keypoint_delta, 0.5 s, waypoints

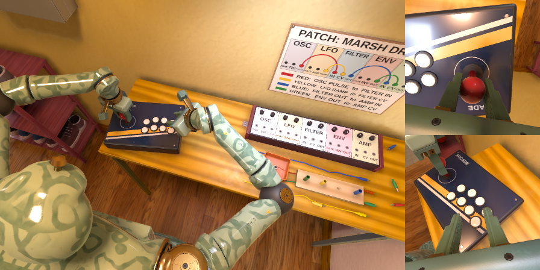R -116 733 441, -60 68 42, 58 1 82, 34. L -322 799 495, 0 100 -1, -91 1 41, 32. Base. Camera 897, -2 89 46, 100 2 0

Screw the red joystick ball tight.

R501501500 L501499500484501488519500511 B500499500
